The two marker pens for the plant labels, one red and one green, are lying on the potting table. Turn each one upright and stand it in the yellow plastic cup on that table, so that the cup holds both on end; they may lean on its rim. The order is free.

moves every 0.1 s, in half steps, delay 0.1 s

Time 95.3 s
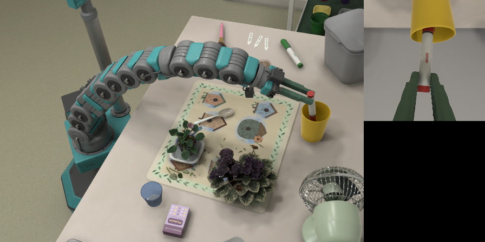C549 R569739465588541477531487594018e451727502

R496540501
R496532501
R496522501
R498512500
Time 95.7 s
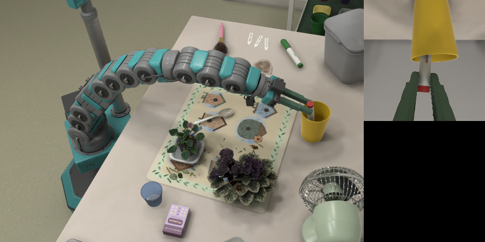C549 R569749465587543477531488594018e451728503

R498504502500502500516
hold
hold
R498500500
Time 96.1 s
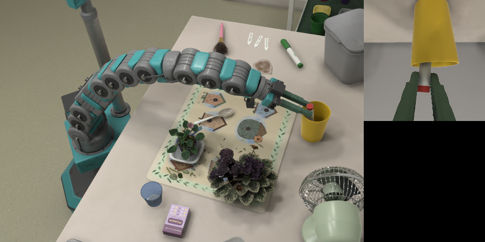C549 R569751465587543476532488594018e451728503

hold
hold
hold
hold
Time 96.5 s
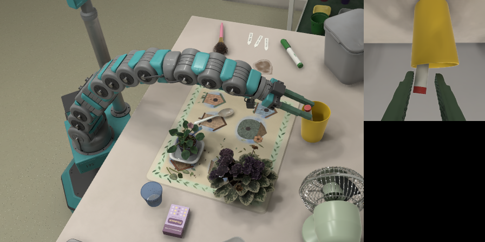C549 R569752465587543476532488594034e451728503

hold
hold
hold
R487488506
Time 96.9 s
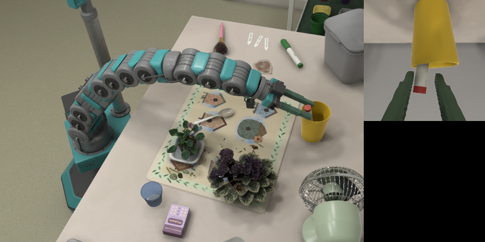C549 R569752465587543476532488594034e451728503

R474476517500498500538
R460462541496498501500
R455456567489496504500
R463462590473488511500e464462561
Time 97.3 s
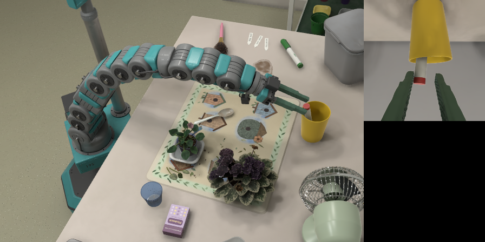C549 R564747469587543477531489594034e445723507

R477468601456480516500e475470567
R487482600443474522500e489480565
R491488605429466526500
R494488598427464527500
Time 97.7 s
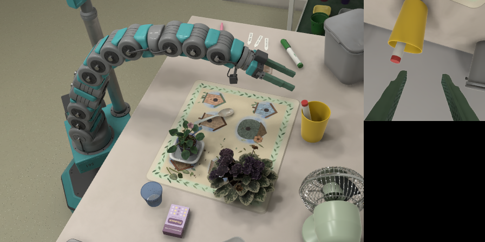C549 R559741489586545475517520596061e439716521

R497494592429464526500
R502500593429464526500
R501502591432464528500
R504504593432464528500
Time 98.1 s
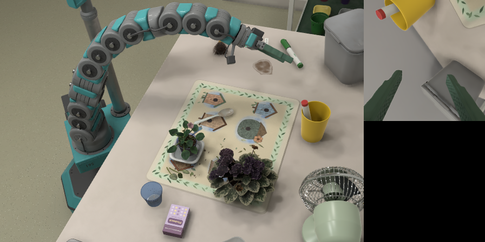C549 R558740510584547473484569570072e438715537

R503504591432464528500
R506508592432462530500
R507510590434460529500
R505514590434460529500
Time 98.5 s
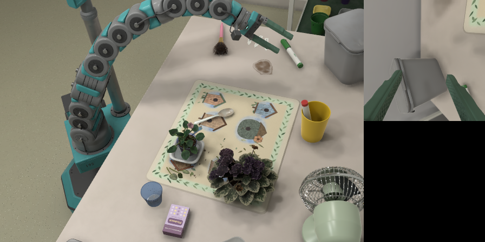C549 R559741531581550471453587518072e441717550

R507516590434460528500
R509526588434460529500
R511524587434460531500
R510532583434458531500
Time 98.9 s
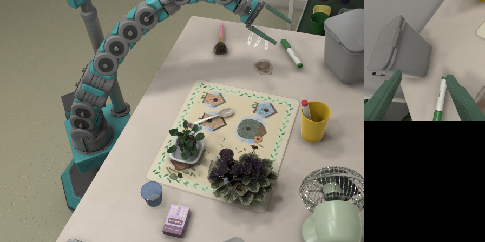C549 R561746551579552469439568460072e446723562

R512540581436458531500
R513544577438458531500
R516560568444460530500
R517574550461472521500
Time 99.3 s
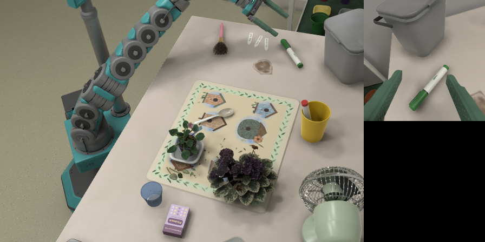C549 R564754570577555467448523418072e456735571

R517580530480486512500
R514572510496498513500
R510550496505504515500
R505536491506506513500
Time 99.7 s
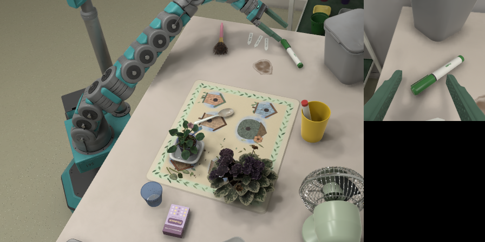C549 R567771578573559466458500409072e463746576

R501522496
R497510496502502502500
R497500496
hold
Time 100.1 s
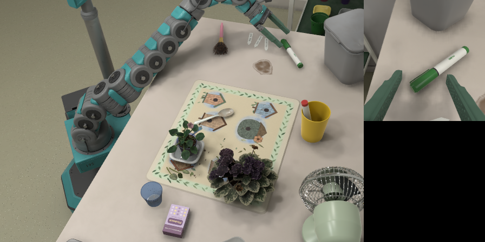C549 R568777577569564466455500411072e468751576

hold
hold
hold
hold
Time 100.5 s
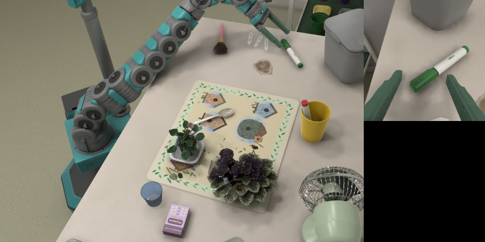C549 R568777577569564466455500411072e468751576

R497498496
hold
hold
hold
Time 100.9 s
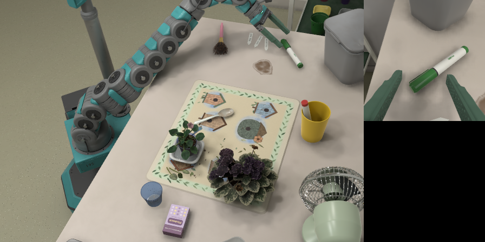C549 R568777576569564466455500411072e468751576

hold
hold
hold
hold
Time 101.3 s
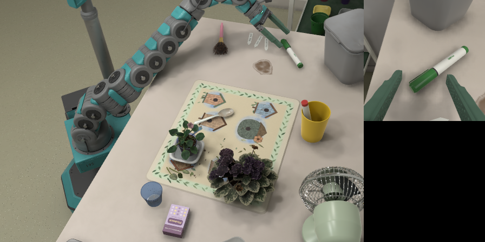C549 R568777576569564466455500411072e468751576

hold
hold
hold
hold
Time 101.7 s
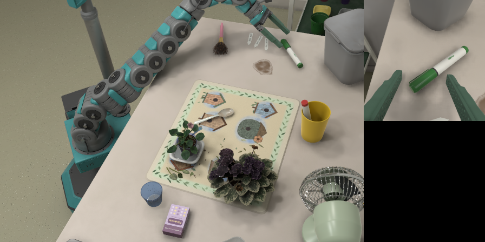C549 R568777576569564466455500411072e468751576

hold
hold
hold
hold
